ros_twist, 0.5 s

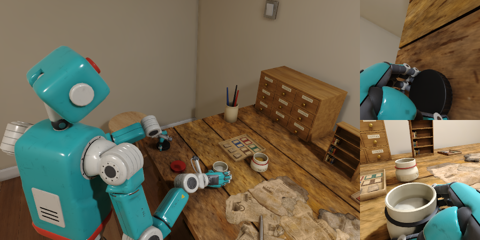R 333 -350 780, 87 -4 -49, 3 -99 13, 53, tips 10 -1 82, 14 61 83, 2 62 83, -8 60 80, -18 60 72. L 425 -96 770, 0 0 -100, -100 0 0, 51, tips 11 -2 83, 14 -63 83, 2 -62 83, -9 -57 80, -19 -58 72. Camera -308 -426 1403, 80 28 -54, 32 -95 -1

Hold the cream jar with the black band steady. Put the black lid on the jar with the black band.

right_twist: {linear: {x: 0.011, y: 0.034, z: 0.048}, angular: {x: -0.01, y: 0.00, z: 0.02}}
right_gripper: {position: 0.038}
right_thumb: {thumb_x: 0.000, thumb_y: 0.000, thumb_z: 0.000}
right_index: {index_x: 0.000, index_y: 0.000, index_z: 0.000}
right_middle: {middle_x: 0.000, middle_y: 0.000, middle_z: 0.000}
right_ring: {ring_x: 0.000, ring_y: 0.000, ring_z: 0.000}
right_little: {little_x: 0.000, little_y: 0.000, little_z: 0.000}
left_twist: {linear: {x: -0.001, y: 0.000, z: 0.021}, angular: {x: 0.00, y: 0.00, z: 0.00}}
left_gripper: {position: 0.036}
left_thumb: {thumb_x: 0.000, thumb_y: 0.000, thumb_z: 0.000}
left_index: {index_x: 0.000, index_y: 0.000, index_z: 0.000}
left_middle: {middle_x: 0.000, middle_y: 0.000, middle_z: 0.000}
left_ring: {ring_x: 0.000, ring_y: 0.000, ring_z: 0.000}
left_little: {little_x: 0.000, little_y: 0.000, little_z: 0.000}
